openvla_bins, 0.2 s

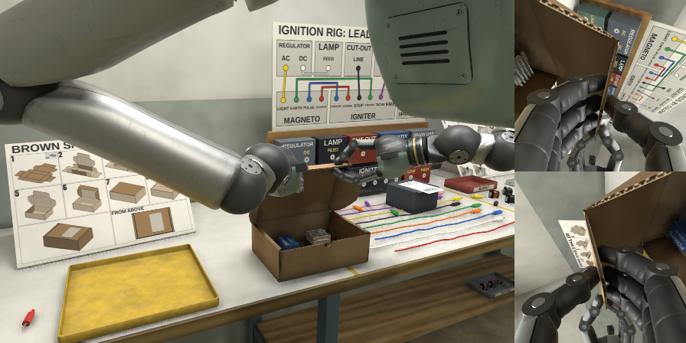R 191 -14 814, -83 16 53, 14 99 -7, 0, tips 0 -8 145, 23 5 145, 0 7 147, -23 9 147. L 65 3 764, 23 3 97, -13 -99 6, 0, tips 0 11 145, 23 -2 146, 0 -4 147, -23 -6 147. Base. Camera 416, -1 -97 -25

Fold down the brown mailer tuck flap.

128 137 131 167 124 144 1 128 128 128 128 128 128 128 128 128 128 128 128 128 137 131 165 123 144 0 128 128 128 128 127 129 128 128 128 128 128 128 128 128 128
